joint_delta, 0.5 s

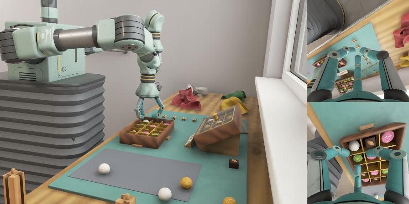R joints 100 -2 -110 98 -105 81 -57, 402 88 61, 0 0 -100, 65 -76 0, 44, tips 0 -30 133, 26 15 133, -26 15 133. L joints 102 70 -78 124 157 -135 13, 362 347 230, 1 0 -100, 8 100 0, 15, tips 0 15 147, 14 -8 147, -13 -8 147. Torso joints 318. Base. Camera 676 -999 384, -22 95 -22, 97 23 4

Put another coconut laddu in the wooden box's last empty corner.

R527671459573501480397501t500500500i500500500m500500500 L500501500500500500499501t500501500i499501500m501501500 B500500500
